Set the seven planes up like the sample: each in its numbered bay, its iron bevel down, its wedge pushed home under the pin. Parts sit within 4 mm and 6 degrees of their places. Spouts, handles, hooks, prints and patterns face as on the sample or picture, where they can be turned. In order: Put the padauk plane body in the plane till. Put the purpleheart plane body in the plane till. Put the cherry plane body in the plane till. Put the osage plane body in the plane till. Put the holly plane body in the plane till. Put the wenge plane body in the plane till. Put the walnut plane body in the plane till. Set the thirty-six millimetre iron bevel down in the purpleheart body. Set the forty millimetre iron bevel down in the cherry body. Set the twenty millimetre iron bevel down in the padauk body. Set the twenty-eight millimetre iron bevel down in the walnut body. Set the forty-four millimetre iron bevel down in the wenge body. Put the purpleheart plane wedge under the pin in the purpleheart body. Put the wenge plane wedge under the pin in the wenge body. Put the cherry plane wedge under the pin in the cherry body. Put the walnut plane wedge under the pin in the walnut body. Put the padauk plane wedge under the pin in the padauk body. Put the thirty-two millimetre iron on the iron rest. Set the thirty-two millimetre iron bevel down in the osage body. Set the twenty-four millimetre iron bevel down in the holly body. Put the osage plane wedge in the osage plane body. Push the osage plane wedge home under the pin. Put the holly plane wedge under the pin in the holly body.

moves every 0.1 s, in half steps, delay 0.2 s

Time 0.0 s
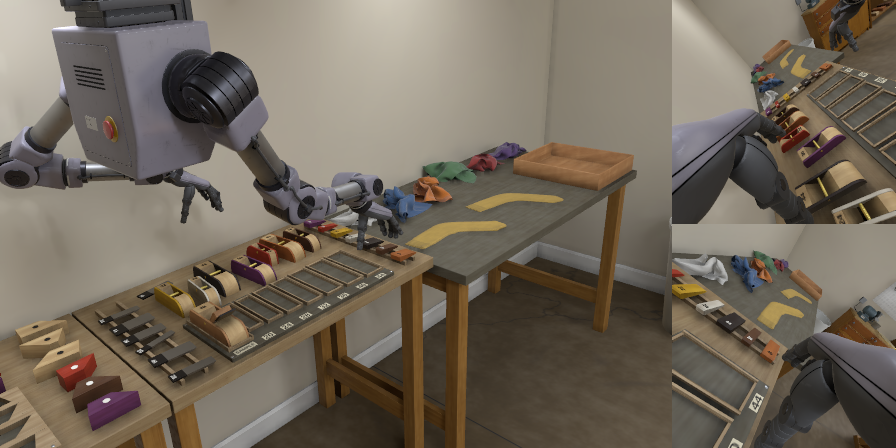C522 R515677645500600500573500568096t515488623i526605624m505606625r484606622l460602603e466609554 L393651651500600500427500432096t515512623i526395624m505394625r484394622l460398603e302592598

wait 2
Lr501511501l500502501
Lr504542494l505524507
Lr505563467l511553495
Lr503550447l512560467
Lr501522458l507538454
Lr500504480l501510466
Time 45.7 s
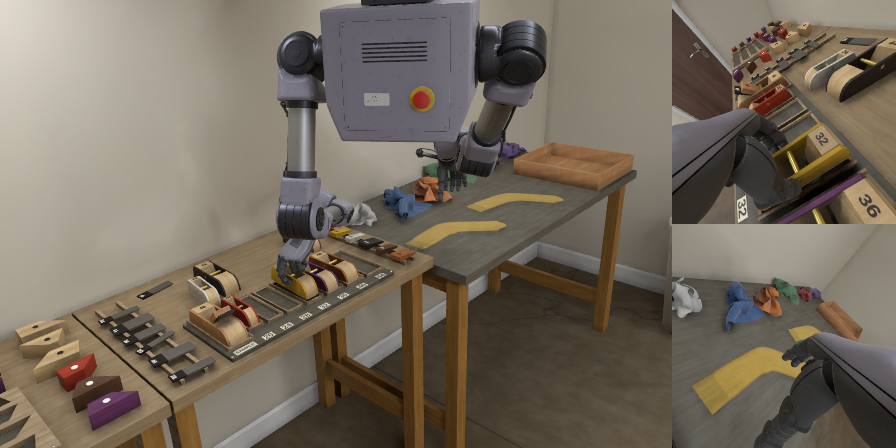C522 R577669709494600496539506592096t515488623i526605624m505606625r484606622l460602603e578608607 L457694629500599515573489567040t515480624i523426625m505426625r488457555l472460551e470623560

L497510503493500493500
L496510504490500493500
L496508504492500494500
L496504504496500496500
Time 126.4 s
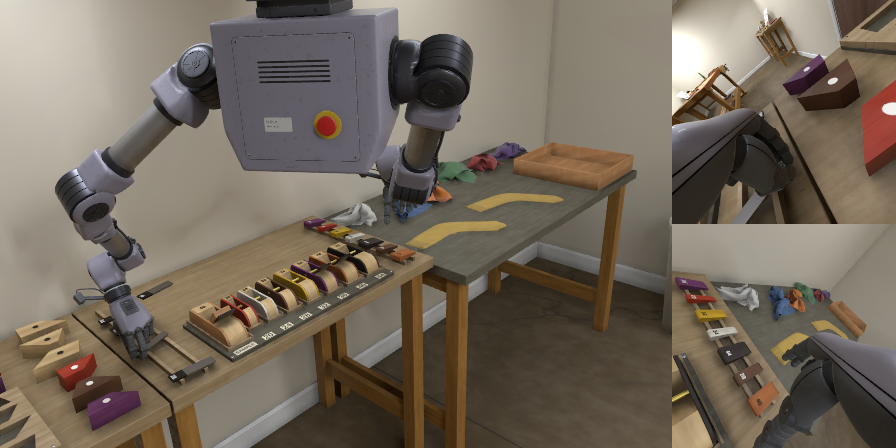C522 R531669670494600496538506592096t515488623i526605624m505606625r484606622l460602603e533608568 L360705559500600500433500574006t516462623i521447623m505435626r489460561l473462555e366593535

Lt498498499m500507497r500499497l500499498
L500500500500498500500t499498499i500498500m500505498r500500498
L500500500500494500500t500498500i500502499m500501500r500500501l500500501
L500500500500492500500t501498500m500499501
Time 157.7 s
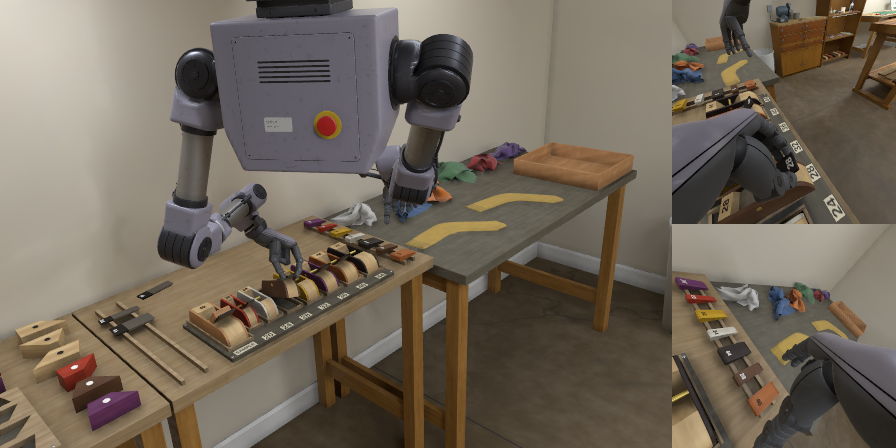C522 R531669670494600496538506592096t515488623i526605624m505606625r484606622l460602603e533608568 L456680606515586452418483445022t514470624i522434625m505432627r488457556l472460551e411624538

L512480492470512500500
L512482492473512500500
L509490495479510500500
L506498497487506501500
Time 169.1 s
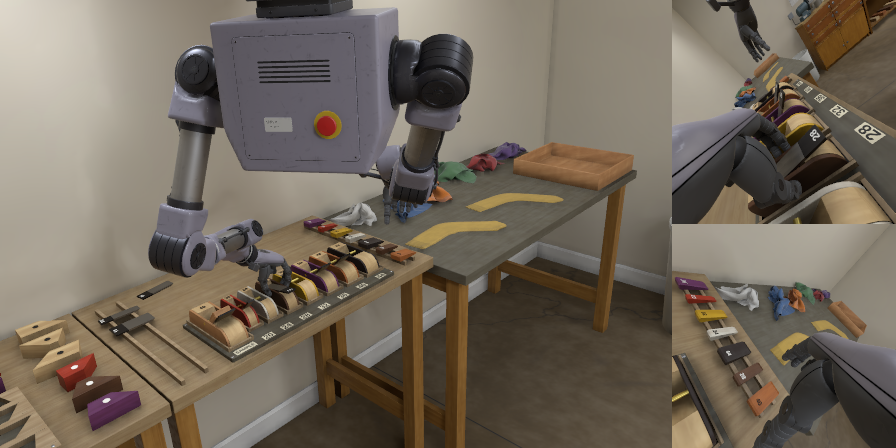C522 R531669670494600496538506592096t515488623i526605624m505606625r484606622l460602603e533608568 L445696617507599512428513432041t515481625i523426626m505426625r488458556l472460552e411621522

Lt500505500i501495500r500502506l501502505
Lt500501500i500498499m500498500r500502507l500502505
Lt500498500i500502500r500501505l500501504
Lr500500504
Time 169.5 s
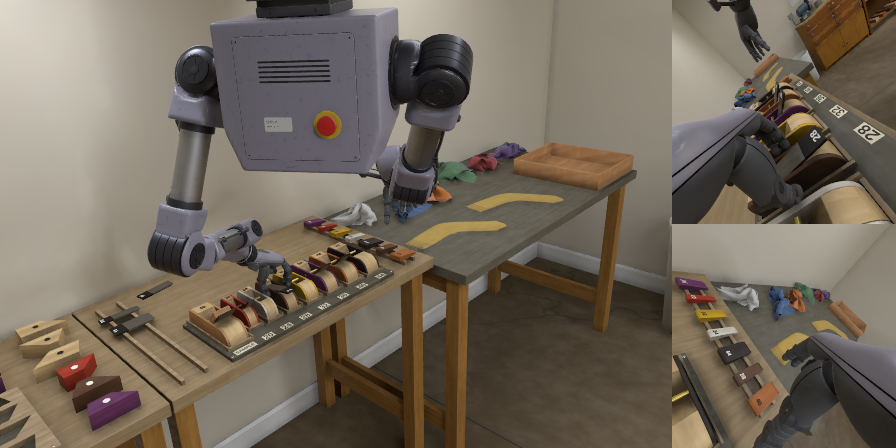C522 R531669670494600496538506592096t515488623i526605624m505606625r484606622l460602603e533608568 L445696617507599512428513432052t515486624i523420626m505419625r488459560l473462555e410621522

L500494500i500502500m500501500l500500502
L500482500t500499500m500502500
L504474496497502500500i500501500m500502500
L512474489492506497500m500502500
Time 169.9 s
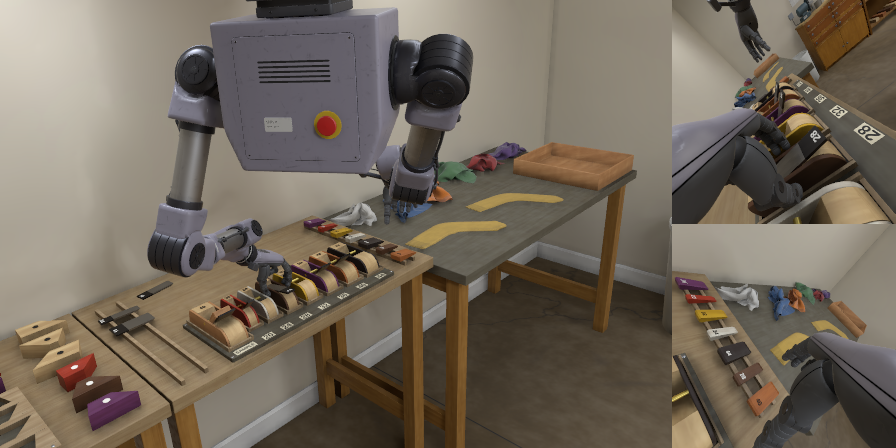C522 R531669670494600496538506592096t515488623i526605624m505606625r484606622l460602603e533608568 L445695617507599512428514432049t515485624i523422625m505420625r489460566l473463559e410620522

L521480481485510492500
L525486474482514492500m500501500
L530492470480516493500
L531498469479516492500
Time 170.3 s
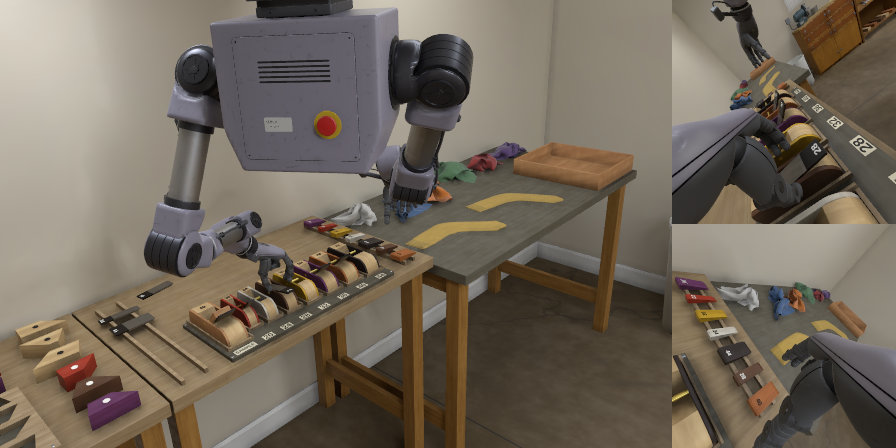C522 R531669670494600496538506592096t515488623i526605624m505606625r484606622l460602603e533608568 L448690613511599504424511435047t515484624i523423625m505422625r489460566l473463559e409620522

L529504473480514493500t500497500i500503500m500503500
L522510480485510495500t500494500
L515510486489508497500t501479496i499511498m500510498r500500498l500500498
L505504493t500499500i500501500m500501500r500500501l500500501
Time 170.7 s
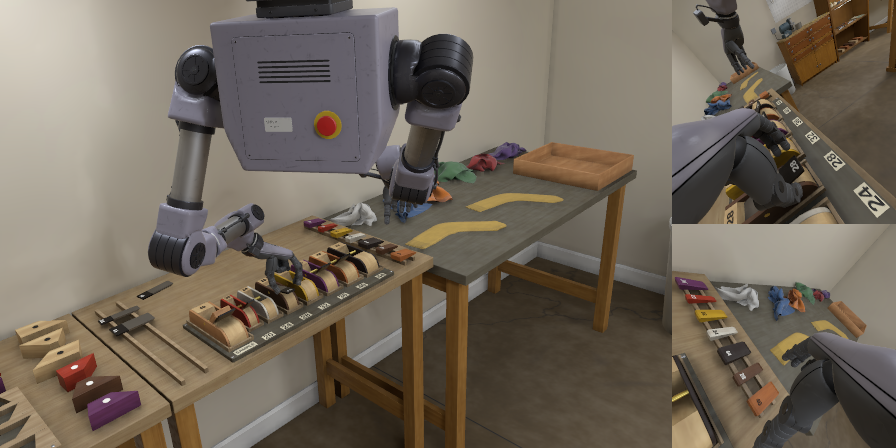C522 R531669670494600496538506592096t515488623i526605624m505606625r484606622l460602603e533608568 L454690606515598488418506443044t515483624i523424625m505424625r489460566l473463559e412622525

Lr500500501l500500501
L500500500499500499500l500500501
hold
hold
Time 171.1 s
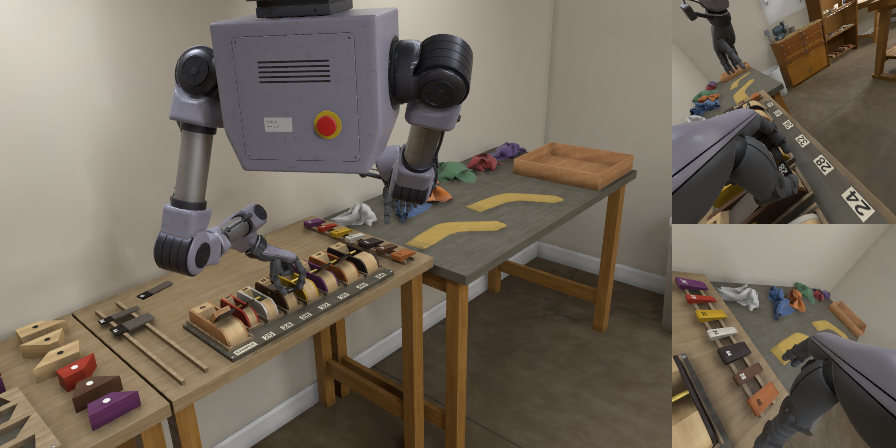C522 R531669670494600496538506592096t515488623i526605624m505606625r484606622l460602603e533608568 L456691605515598485417504445037t515478624i523427625m505426625r489460566l473463560e412622526

L500504500499498501500t500499500i500501500
L500506503499496501500t501493499i500504499m500503499r500500499l500500499
L501504504499496501500t500499500i500502500m500501500r500501500l500499500
L500502503t500496500i500502500m500502500r500500499
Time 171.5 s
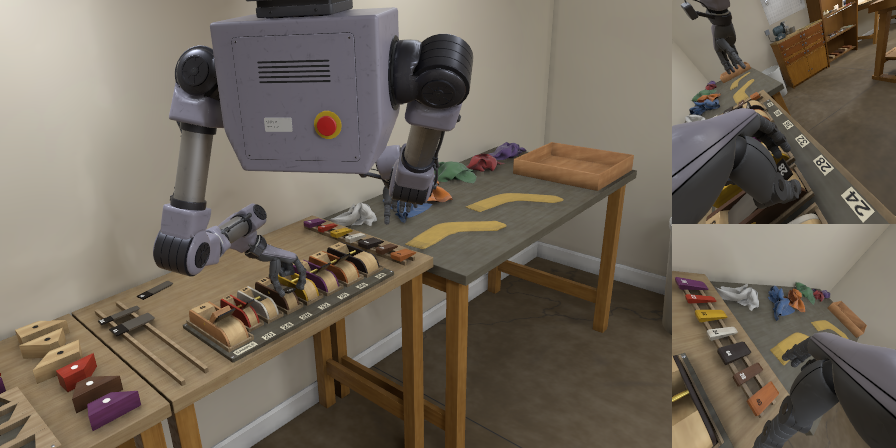C522 R531669670494600496538506592096t515488623i526605624m505606625r484606622l460602603e533608568 L456691605515597484417504445039t515480624i523426625m505426625r489460566l473463560e412622526

Lt500502501i500499501m500500501r500500501l500500501
Li500499500r500499500
Lt500500501i500502500m500501500
Lt500496500i499506500m500504500
Lt500494500m500505500r500501500l500500499
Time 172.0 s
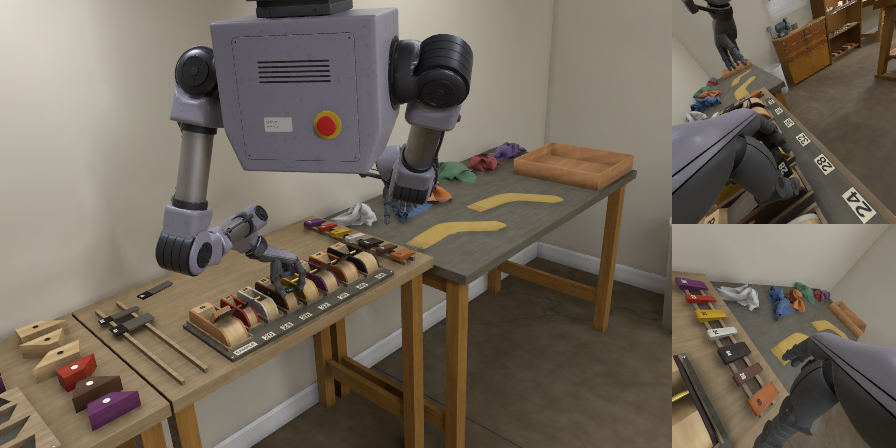C522 R531669670494600496538506592096t515488623i526605624m505606625r484606622l460602603e533608568 L456692606515597483418503443035t515478625i523428625m505427625r489460566l473462560e413622526

Li500504500m500505500
Lt500496499i500503499m500502499
Lt501487496i499507498m500506498r500500498l500500498
Lt502479493i499511497m500509496r500500497l500500497
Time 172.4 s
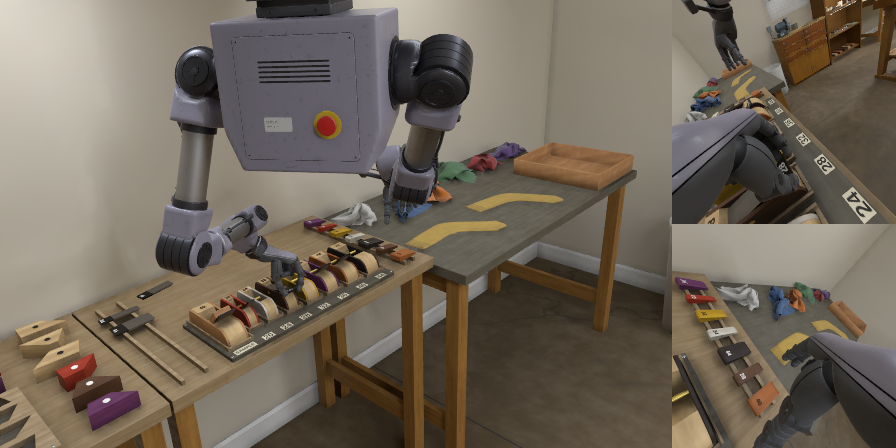C522 R531669670494600496538506592096t515488623i526605624m505606625r484606622l460602603e533608568 L456692606515597484418503443025t515473625i522434626m505432625r489460566l473462559e413622526

Lt502479493m500511496r500500497
Lt501483494r500500497l500500498
Lt500486496i500501500r500500497l500500498
Lt500488497i500499500m500510497r500500497l500500498
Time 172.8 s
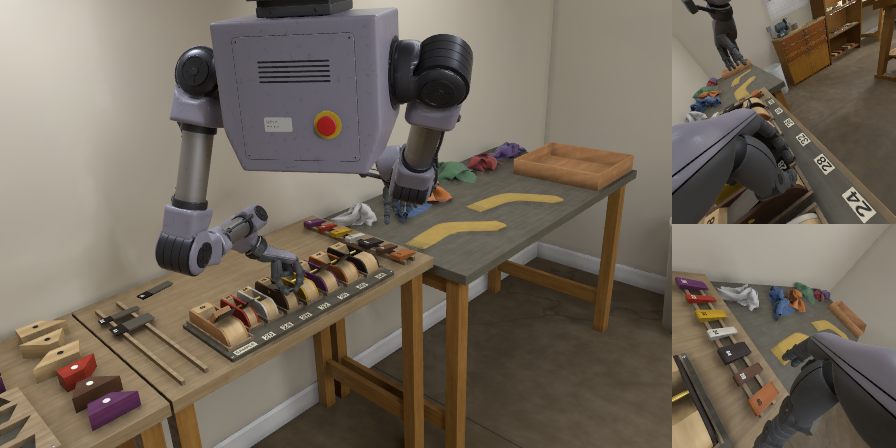C522 R531669670494600496538506592096t515488623i526605624m505606625r484606622l460602603e533608568 L456692606515597483418503443015t516467623i521444623m505431625r489460563l473462556e413622526

L503500497t500492498i500498501m500508498r500500497l500500498
L507498493t500495499i500496501m500507498r500499497l500499498
L509498492t500498499i500496501m500506498l500499498
L509498492t500499500i500497501m500505499
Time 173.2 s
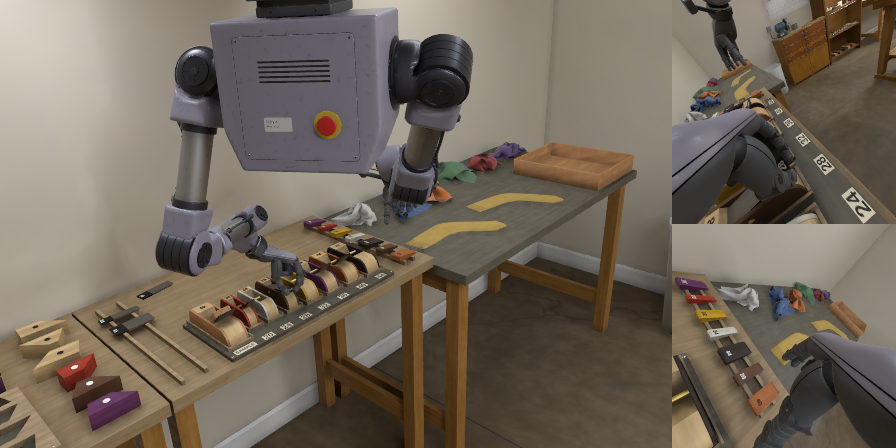C522 R531669670494600496538506592096t515488623i526605624m505606625r484606622l460602603e533608568 L456692605515597484418503443016t515468624i521442623m505431625r489460559l473462554e413622526

L506498495t500499500i500497501m500504499r500498500l500499499
Lt500499500r500499501l500500501
L501500499m500502499r500500502l500500502
Lt500499500m500501500
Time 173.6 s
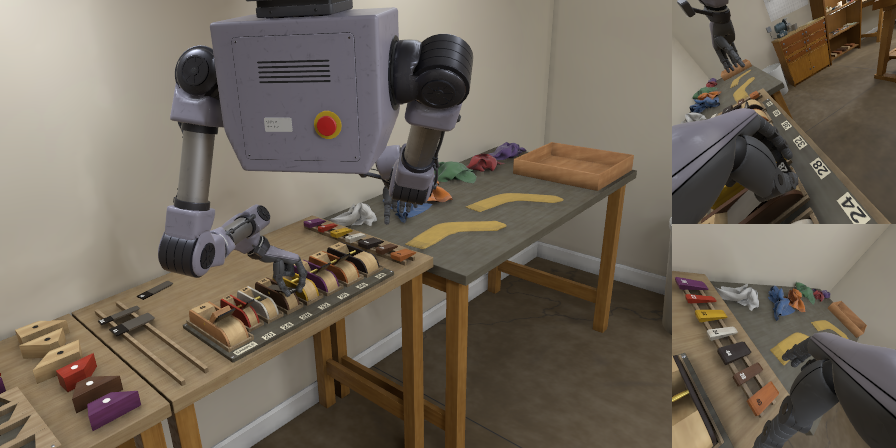C522 R531669670494600496538506592096t515488623i526605624m505606625r484606622l460602603e533608568 L457691604515597484418503443021t515471624i522438625m505432625r488458558l473461552e415622524

L501500499499496501500r500500499l500500499
L500500500499492501500t500500499m500499500
L501500499499490501500t500501500
L503500500499488501500i500499500m500499500
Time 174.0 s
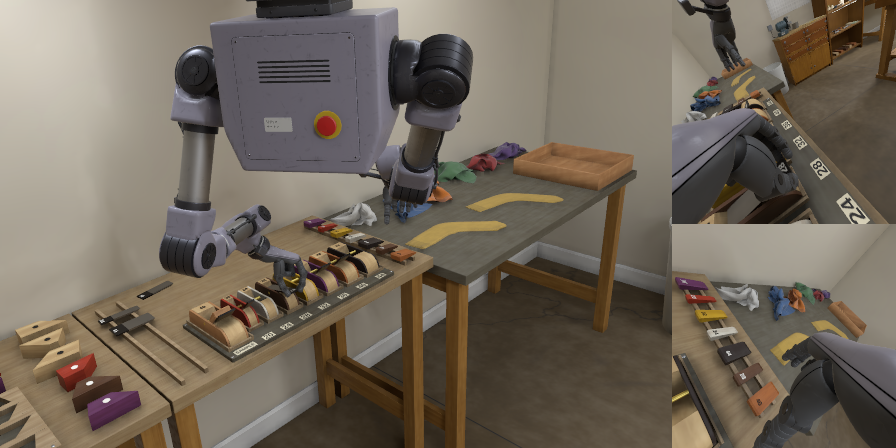C522 R531669670494600496538506592096t515488623i526605624m505606625r484606622l460602603e533608568 L458691604515597483419502441022t515472625i522437625m505432626r488459559l473461553e416622524

L503498500499488501500t500501500i500498500m500499500
L503498500497486503500t500503500i500496500m500497500
L501500501497488503500t500507500i501492500m500493500r500501502l500500502
L498502504499494501500t500507500i501491500r500501505l500501504
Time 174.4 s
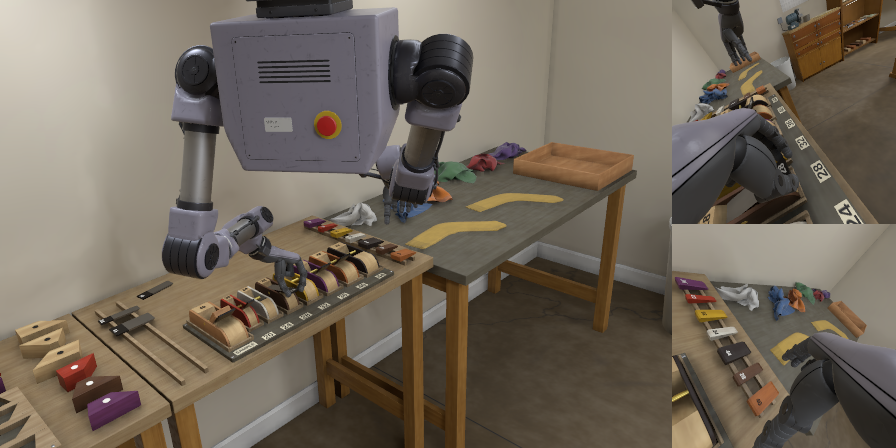C522 R531669670494600496538506592096t515488623i526605624m505606625r484606622l460602603e533608568 L458691604515597483426500433026t515474624i522435625m505430625r488458558l473461552e418622521

L491504508m500497500r500501506l500501505
L488504511500498500500r500501505l500501504
L487504512m500501500r500500503l500500503
L487504512i500499500r500500502
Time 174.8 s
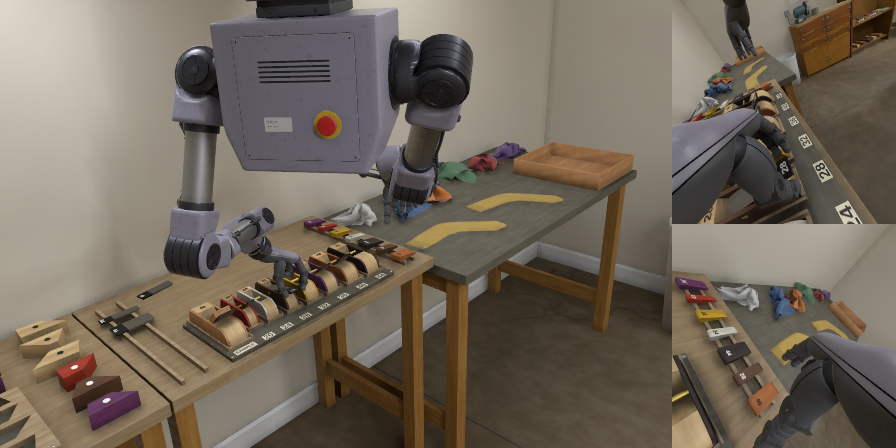C522 R531669670494600496538506592096t515488623i526605624m505606625r484606622l460602603e533608568 L457691605515597483428499431040t515480624i523427625m505425625r489460563l473462557e418622521

L490502507l500500501
L496500501
hold
hold
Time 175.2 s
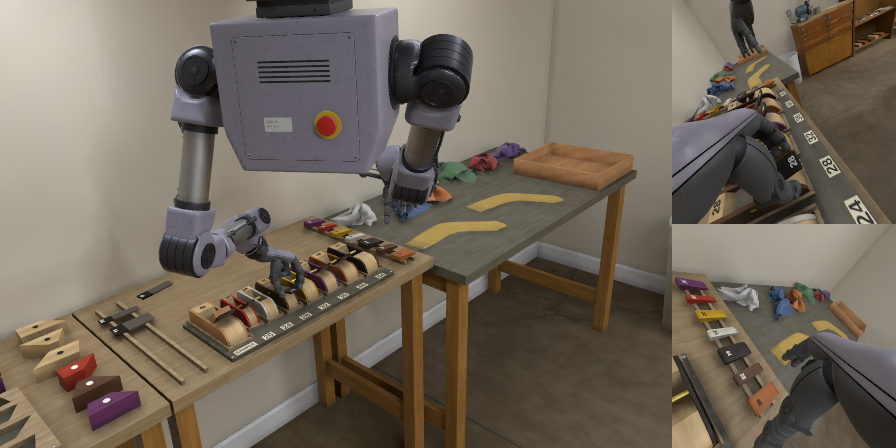C522 R531669670494600496538506592096t515488623i526605624m505606625r484606622l460602603e533608568 L455692607516597483428499431040t515481624i523426625m505425625r489460566l473462559e415622524

L501500499501500501500t500499500i500501500m500501500
L504500499503498503500t501493499i500502500m500503499
L504500499t502476494i499510498m500511496r500500498l500500498
Lt500498500i500501500m500503500r500500501l500500501
Lt499505501i500502501m500503501r500500501l500500501
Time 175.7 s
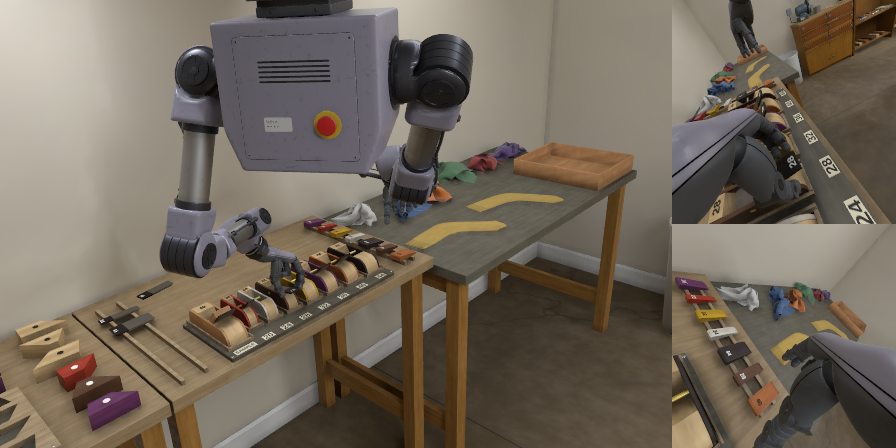C522 R531669670494600496538506592096t515488623i526605624m505606625r484606622l460602603e533608568 L455692607515598484429499430034t515477624i523427625m505428625r489460566l473462559e417622522

Lt501490497i500505499m500505499r500500501l500500501
Lt504466487i499517495m500515494r500500497l500500497
Lt507451473i498525490m500523489
Lt506454474m500523489r500500497
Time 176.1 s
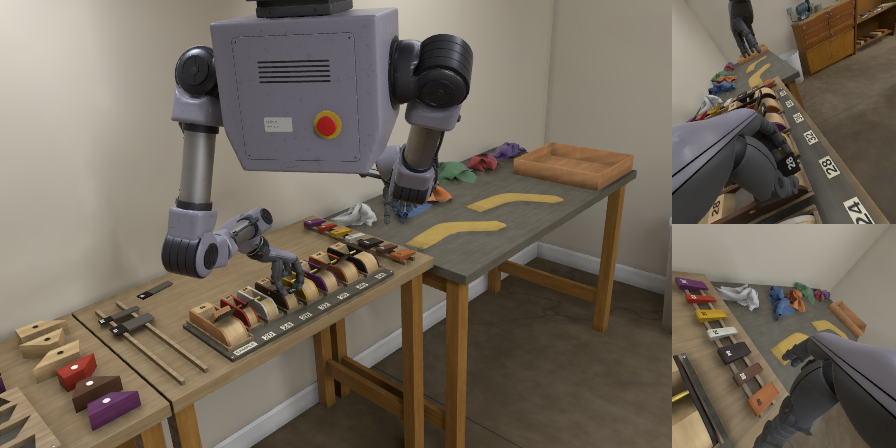C522 R531669670494600496538506592096t515488623i526605624m505606625r484606622l460602603e533608568 L455692607514598484429499430024t515472623i522432624m505433624r489460566l473462559e417622522

Li498525490m500524488r500500497l500500498
Lt507455474l500500498
Lr500500497l500500498
Lr500499497l500500498
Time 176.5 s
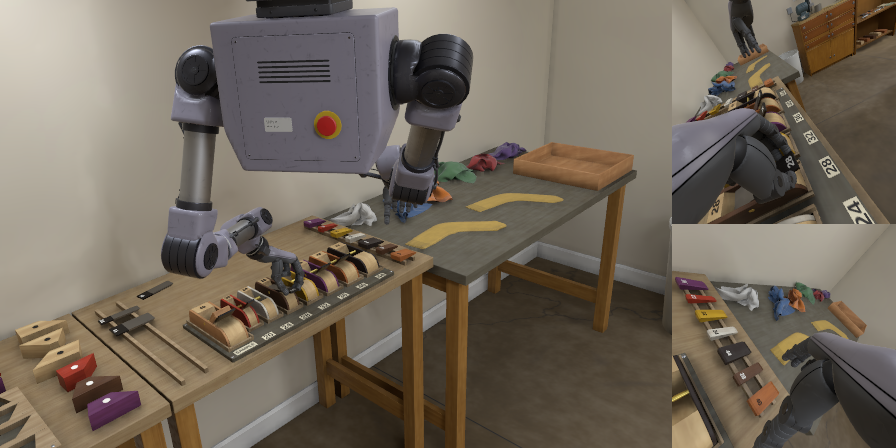C522 R531669670494600496538506592096t515488623i526605624m505606625r484606622l460602603e533608568 L455692606514598484429499430021t514469623i522433624m505433624r489460562l473462556e417622522

hold
L501498501i498525491r500499497l500499498
L501484501497502500500
L501468501496502498500
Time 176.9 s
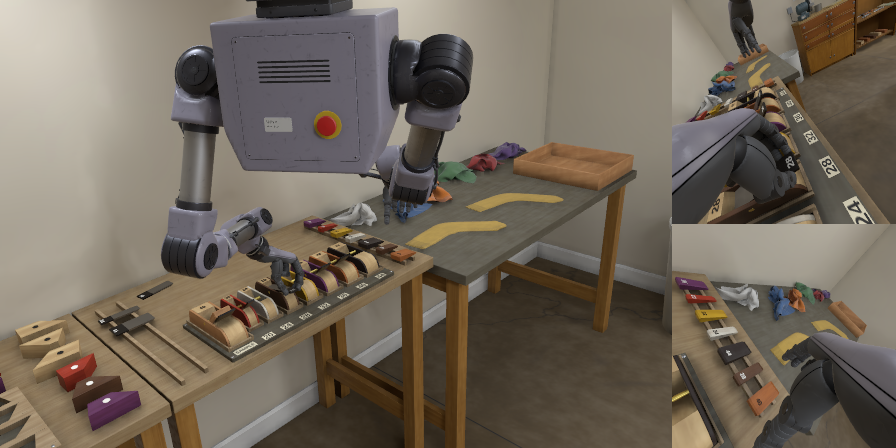C522 R531669670494600496538506592096t515488623i526605624m505606625r484606622l460602603e533608568 L455692606514598484429499430021t514469623i522433624m505433624r488459558l473462554e417622522

L501462501486506497500i498525490r500499499l500499499
L501466499475510493500
L504468502469512493500
L506468497468514494500t509455473r500499500l500499499
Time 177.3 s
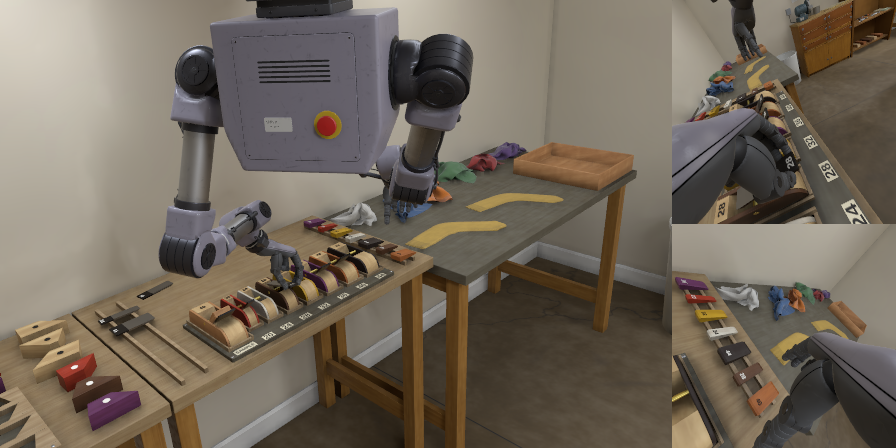C522 R531669670494600496538506592096t515488623i526605624m505606625r484606622l460602603e533608568 L456686606516596476427495432021t513469623i522433625m505433624r488458556l473461552e413622527

L507468496468514494500
L507468496468514494500
L507468496466514496500
L512470495466514496500
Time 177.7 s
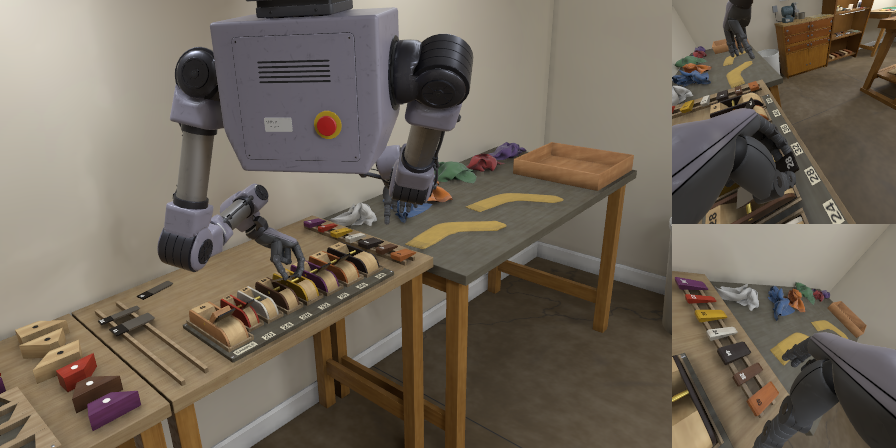C522 R531669670494600496538506592096t515488623i526605624m505606625r484606622l460602603e533608568 L457679605516588456421485441021t513469623i522433625m505433624r488457556l472460551e412624535

L509484495468512497500
L507496496470512500500
L504506499477510499500
L501510501486506499500
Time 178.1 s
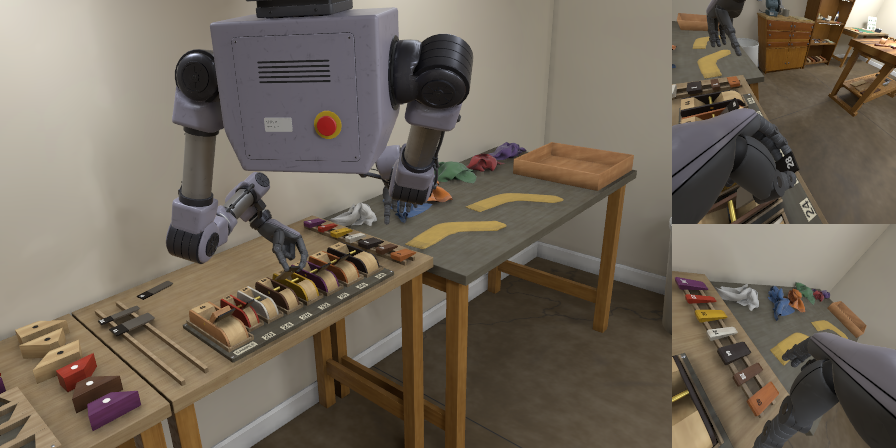C522 R531669670494600496538506592096t515488623i526605624m505606625r484606622l460602603e533608568 L459673602512572432414473456021t513469623i522433625m505433624r488457556l472460551e415625549

L499506501
Lt510455473
L500500500500500500500
hold
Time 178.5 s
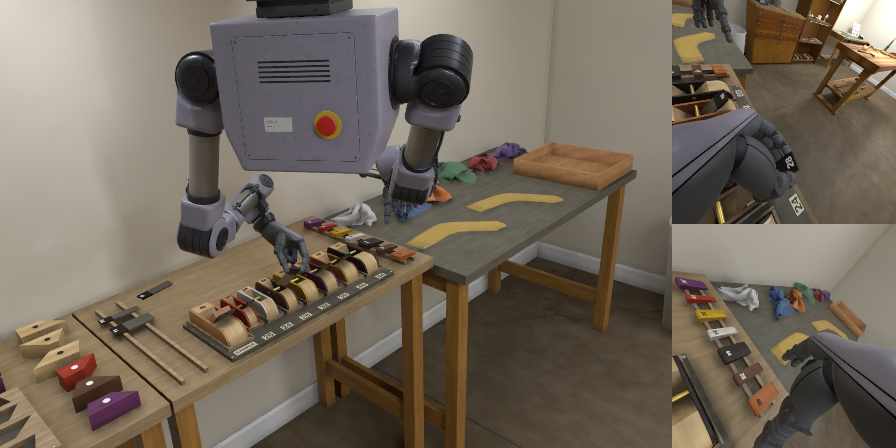C522 R531669670494600496538506592096t515488623i526605624m505606625r484606622l460602603e533608568 L459674602509565425413469462021t513469623i522433625m505433624r488457556l472460551e417625552

hold
L497504503499496501500
L494510505497494503500
L491514508
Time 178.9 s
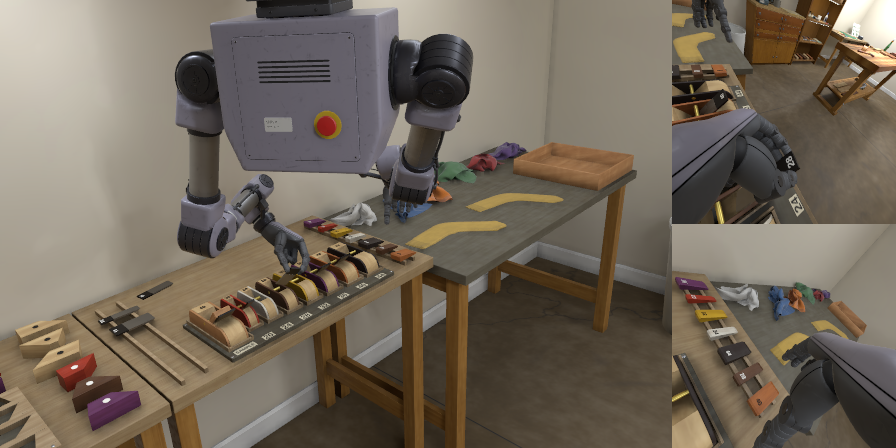C522 R531669670494600496538506592096t515488623i526605624m505606625r484606622l460602603e533608568 L459675602510565425413469462021t515469623i522433625m505433624r488457556l472460551e417625553

L494516508
L500510508
L504504507501498499500
L500506506509488492500
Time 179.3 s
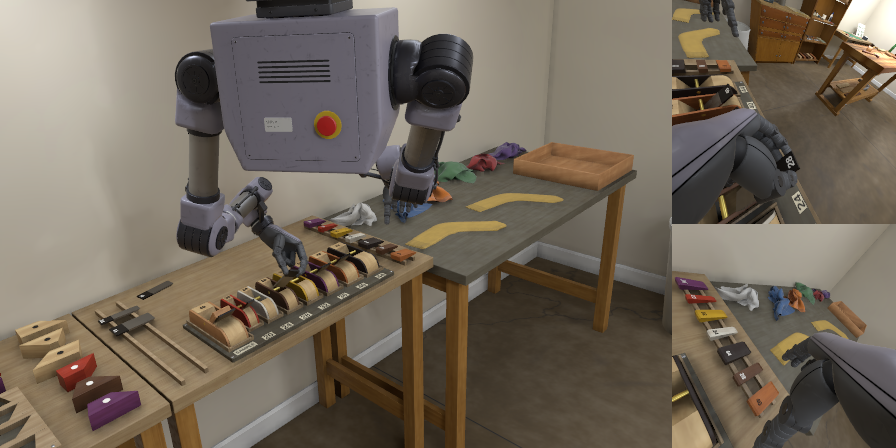C522 R531669670494600496538506592096t515488623i526605624m505606625r484606622l460602603e533608568 L457678604511564424414468461021t515469623i522433625m505433624r488457556l472460551e417625555

L490514501515478484500
L482520501518474481500
L480524505519472480500
L478530509519472480500
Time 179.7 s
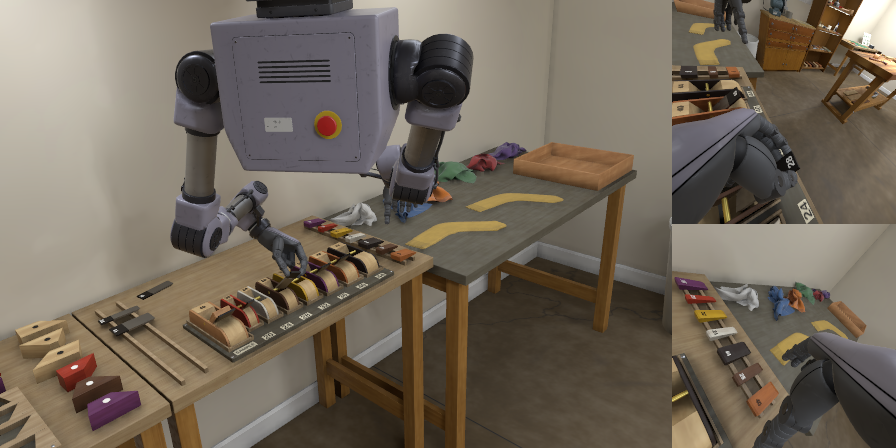C522 R531669670494600496538506592096t515488623i526605624m505606625r484606622l460602603e533608568 L457679605521567429416476452021t515469623i522433625m505433624r488457556l472460551e412624551

L476532509518474481500
L478526509513480488500
L486518508507488493500
L493512507
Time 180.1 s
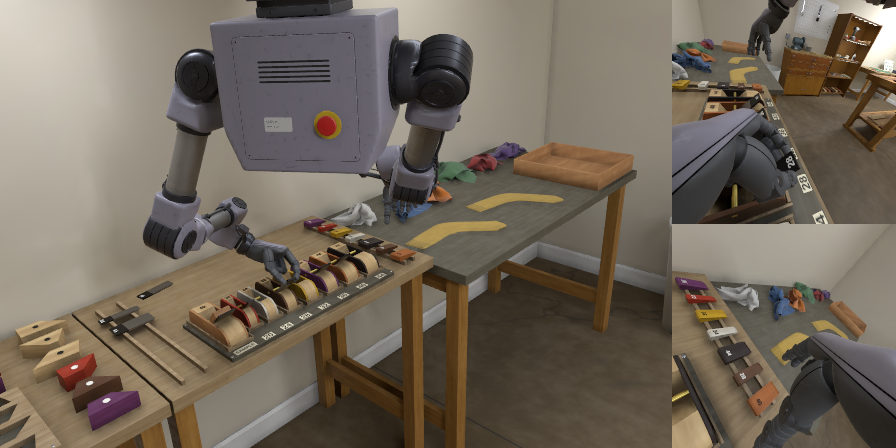C522 R531669670494600496538506592096t515488623i526605624m505606625r484606622l460602603e533608568 L454686607544571445425495434021t515469623i522433625m505433624r488457556l472460551e400620546

L494508505
hold
hold
L500502500
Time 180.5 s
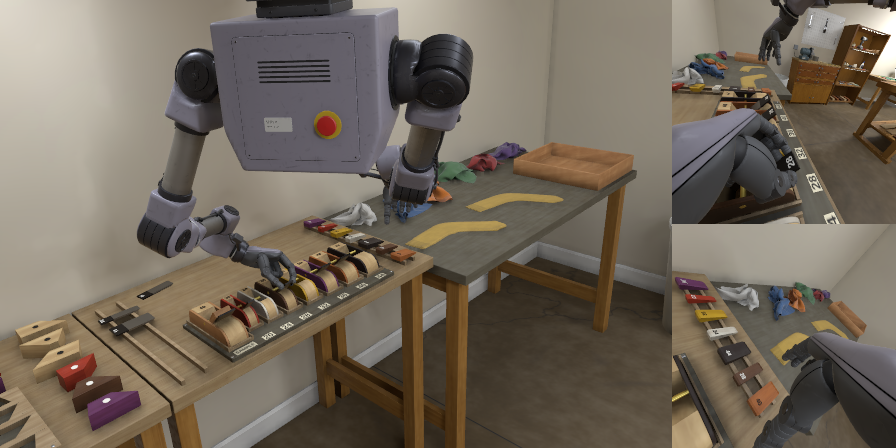C522 R531669670494600496538506592096t515488623i526605624m505606625r484606622l460602603e533608568 L452689609549571450428500430021t515469623i522433625m505433624r488457556l472460551e399620546

hold
L500500500t506464483i498519493m500518492
Lt502487496i499507498m500507498
Lt500501500i500499500m500500501
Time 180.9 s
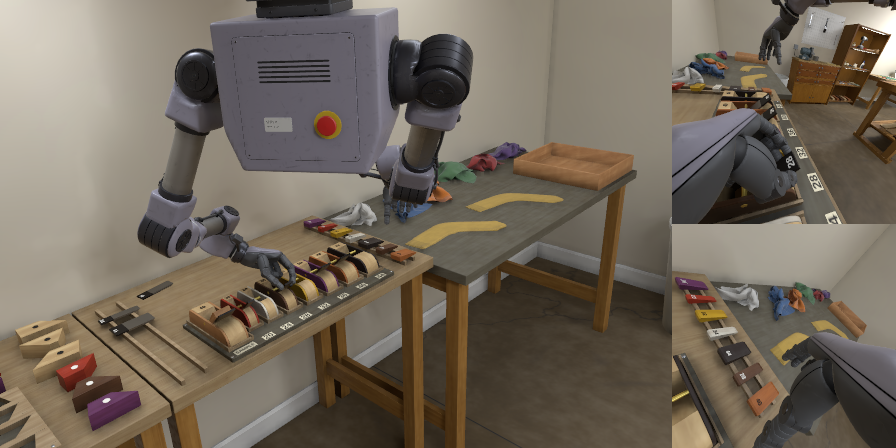C522 R531669670494600496538506592096t515488623i526605624m505606625r484606622l460602603e533608568 L452689609549571450428500430022t515470623i522433625m505433624r488457556l472460551e399620546

Lm500499500
Li500499500
Lt500500499m500499499
Lt500502500i500497500m500498500
Lt500506500i501495500m500495500r500501503l500501502
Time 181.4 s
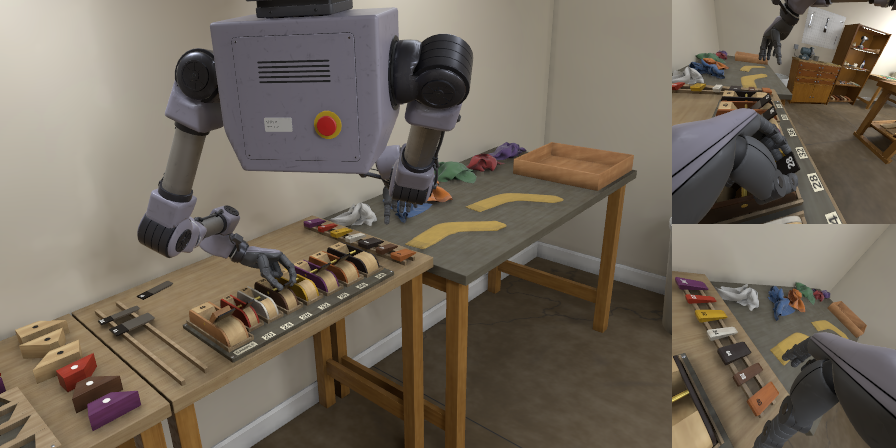C522 R531669670494600496538506592096t515488623i526605624m505606625r484606622l460602603e533608568 L452689609549571450428500430026t515472624i522431625m505431625r488457556l472460551e399620546

L499498501t500507501m500495501r500501505l501502505
L486488505499500501500t500504501m500497501r500501505l501502506
L467480508495500507500t500504501i500497501m500497501r500501505l500501505
L442482496492500518500t500506500i501494500m500494500r500501504l500500504
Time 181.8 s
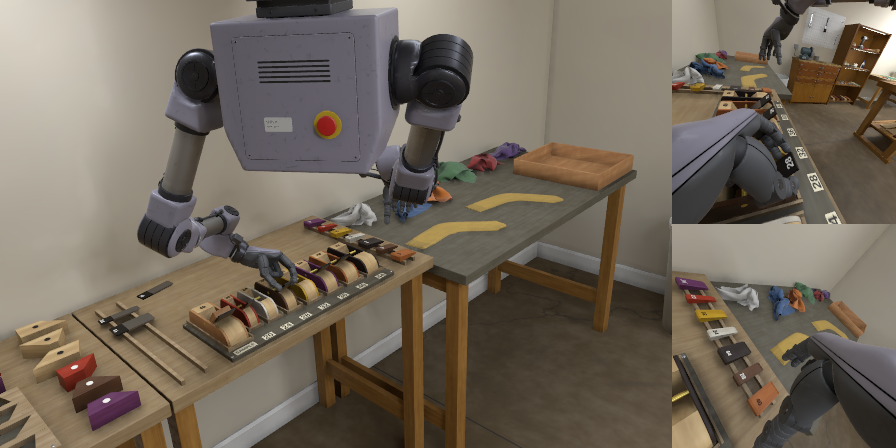C522 R531669670494600496538506592096t515488623i526605624m505606625r484606622l460602603e533608568 L451688609549571450429500430037t515478624i523426625m505426625r488458560l473462554e397619546

L424488480487498528500t500508500i501492500m500492500r500502504
L416494471483496532500i500495500m500495500
L418494472482494533500i500499500m500499500
L420494475483492535500
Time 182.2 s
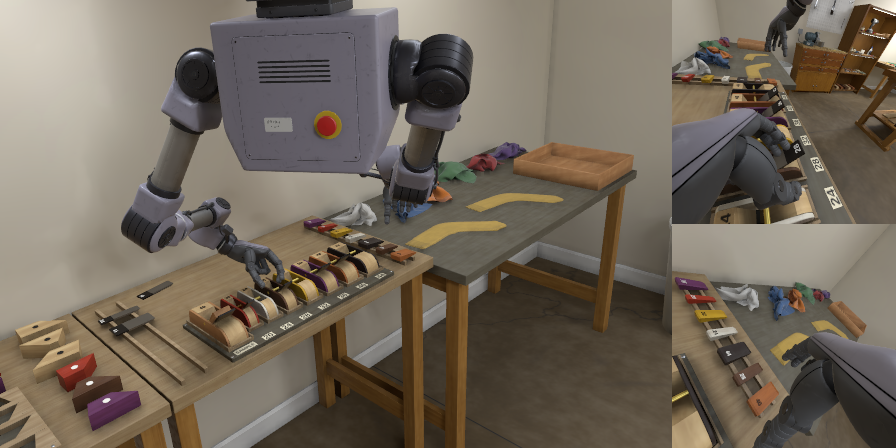C522 R531669670494600496538506592096t515488623i526605624m505606625r484606622l460602603e533608568 L437685607538574445431483430051t515485624i524419625m505419625r489460565l473462559e386613544

L425496477486490535500
L427496480489488535500
L430496483490486534500
L431498484492482532500
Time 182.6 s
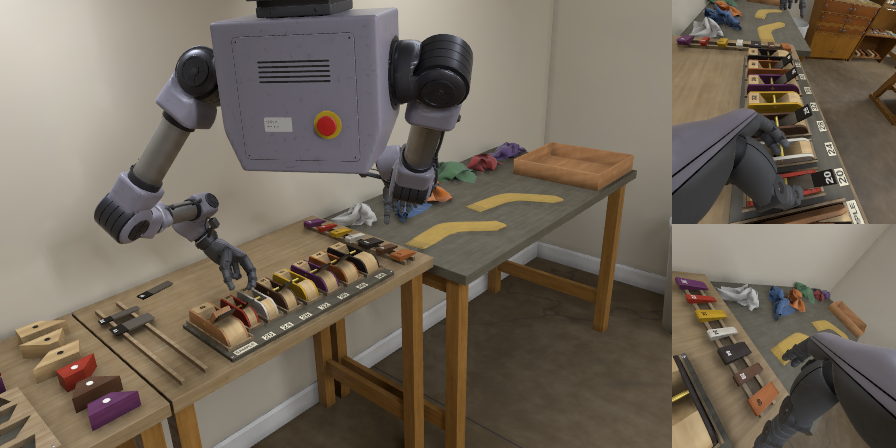C522 R531669670494600496538506592096t515488623i526605624m505606625r484606622l460602603e533608568 L419684601523575438444458429053t515487624i524419625m505419625r489460566l473462559e377605541

L434500484494482532500
L436500486494480532500
L437500490499478531500
L435502492501478531500
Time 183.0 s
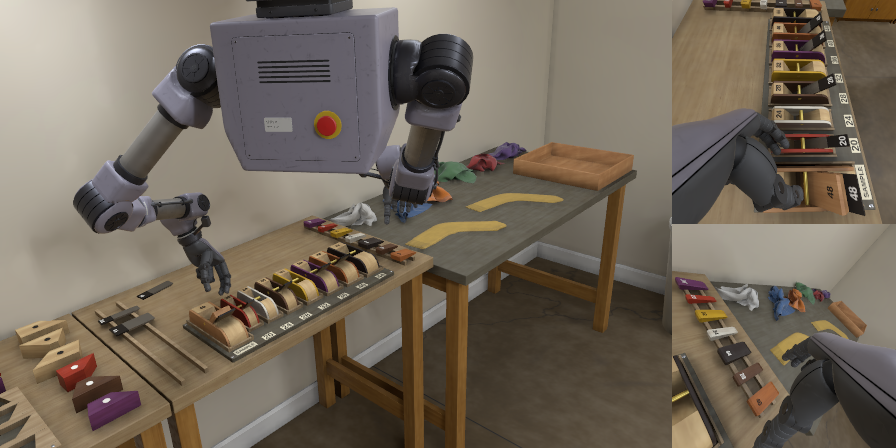C522 R531669670494600496538506592096t515488623i526605624m505606625r484606622l460602603e533608568 L405684598513576436463444426053t515487624i524419625m505419625r489460566l473462559e371600539

L437502493503476530500
L438502494504474529500
L439504496506476527500
L441504495510476526500
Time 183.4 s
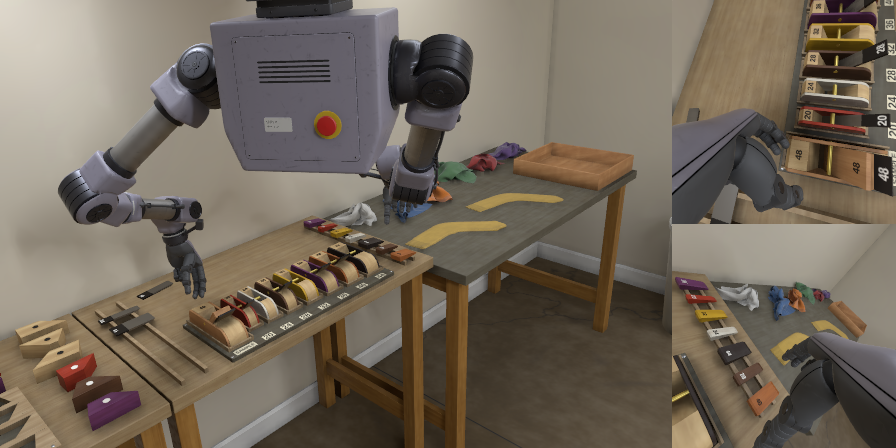C522 R531669670494600496538506592096t515488623i526605624m505606625r484606622l460602603e533608568 L391684597507578438491439422053t515487624i524419625m505419625r489460566l473462559e366593537

L439504496513474526500
L441504497514474525500
L441506497516474523500
L441506497519474521500
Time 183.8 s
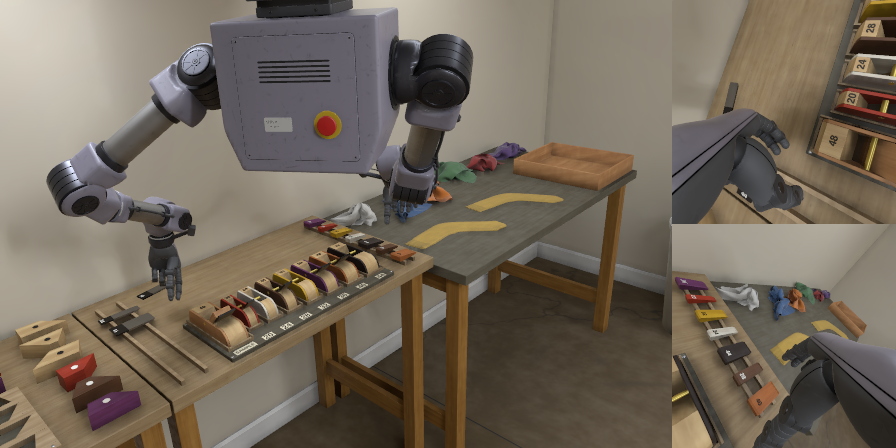C522 R531669670494600496538506592096t515488623i526605624m505606625r484606622l460602603e533608568 L378685596502583445518445418053t515487624i524419625m505419625r489460566l473462559e362588534

L439506496520474519500
L441506495522474518500
L441506492525474515500
L443508488526476514500
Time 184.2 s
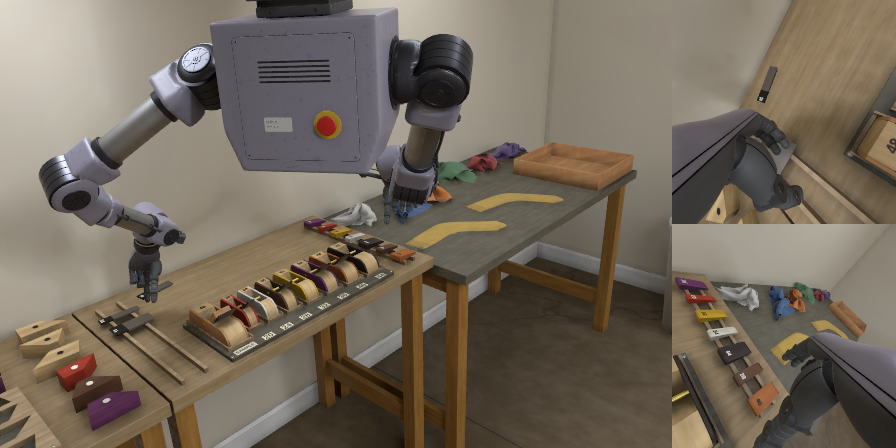C522 R531669670494600496538506592096t515488623i526605624m505606625r484606622l460602603e533608568 L364686596499590457542461418053t515487624i524419625m505419625r489460566l473462559e361585531

L443508485528476513500
L446510479529476508500
L447512475530476503500
L455516471528476498500
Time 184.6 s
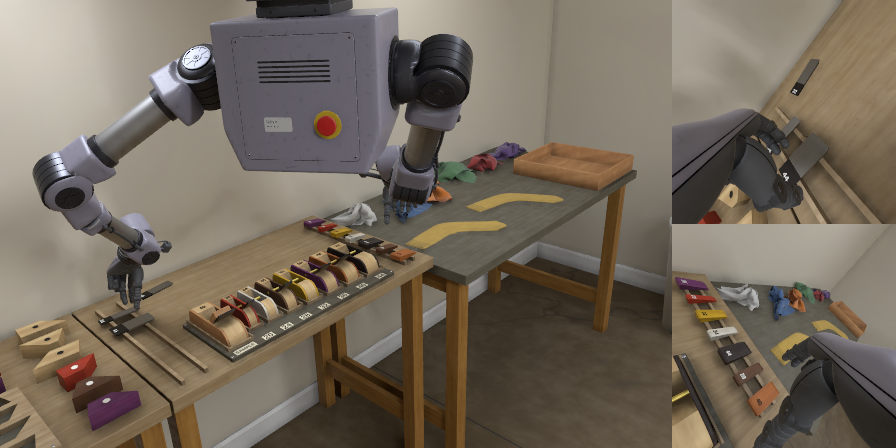C522 R531669670494600496538506592096t515488623i526605624m505606625r484606622l460602603e533608568 L351688595495597475561483423053t515487624i524419625m505419625r489460566l473462559e361582526

L462516470527476497500
L476514473519482497500
L485508484510488496500
L495504494506494497500
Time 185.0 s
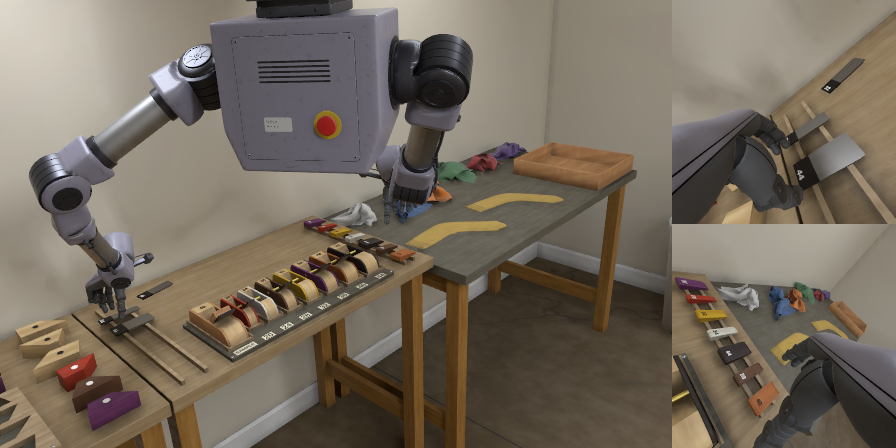C522 R531669670494600496538506592096t515488623i526605624m505606625r484606622l460602603e533608568 L341691589498600495574498433053t515487624i524419625m505419625r489460566l473462559e362582521

hold
hold
hold
hold
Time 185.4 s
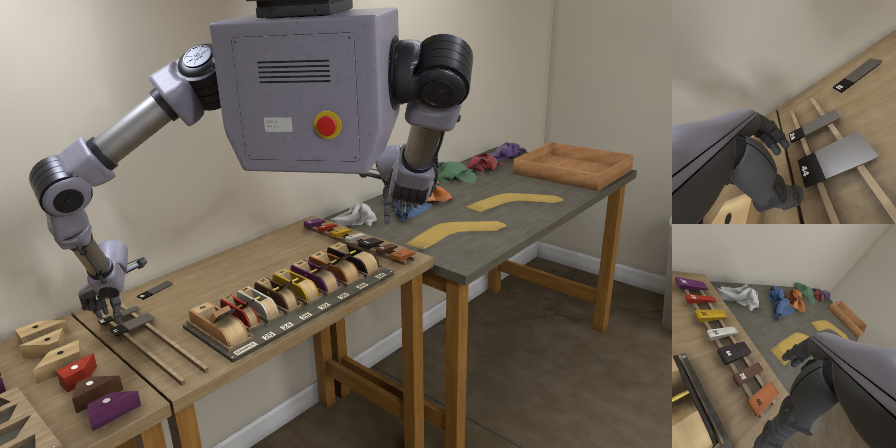C522 R531669670494600496538506592096t515488623i526605624m505606625r484606622l460602603e533608568 L339693587500600500577500437053t515487624i524419625m505419625r489460566l473462559e363582519

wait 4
L497520503500502500500
L496538504500506500500
L500542503
L499536501
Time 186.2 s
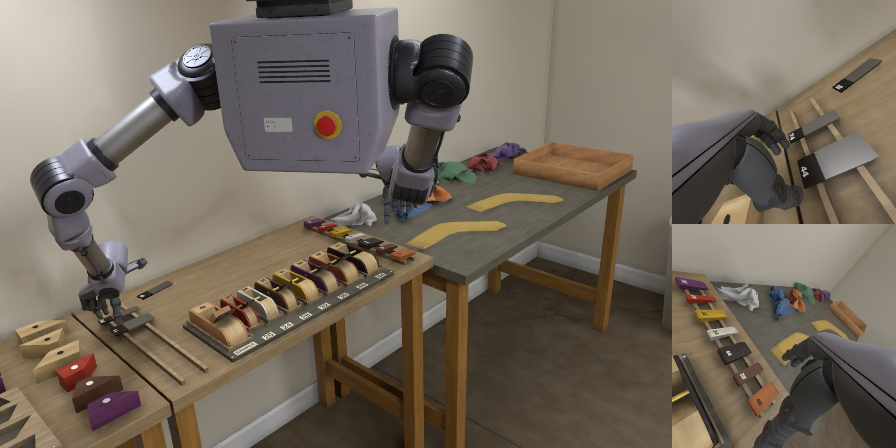C522 R531669670494600496538506592096t515488623i526605624m505606625r484606622l460602603e533608568 L339694588500600500577500436053t515487624i524419625m505419625r489460566l473462559e364585519

L500532500
L500528497t500498500i500502500m500502500
L500516500t500494500i500505500m500505500
L500504500m500505500
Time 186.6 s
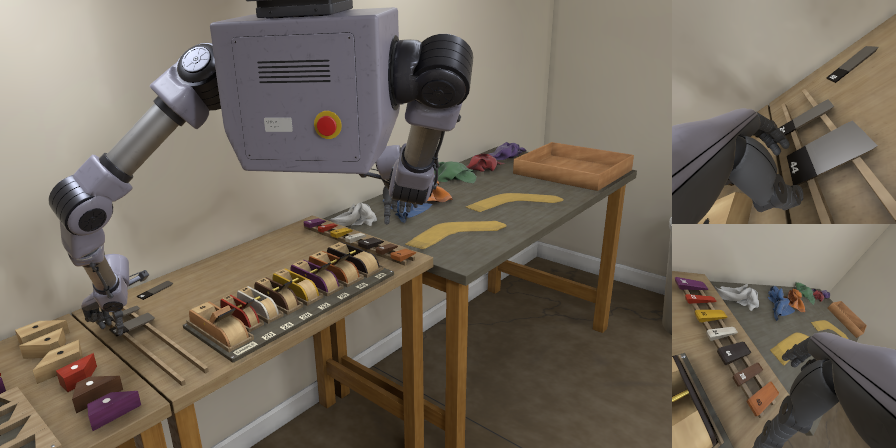C522 R531669670494600496538506592096t515488623i526605624m505606625r484606622l460602603e533608568 L338702588500600500576500435053t515487624i524419625m505419625r489460566l473462559e370594520

Lt500495500i500505500m500505500
Lt501489498i500506499m500506498r500500499l500500499
Lt502474494i499513498m500513496r500500497l500500498
Lt502474493i499513497l500500497
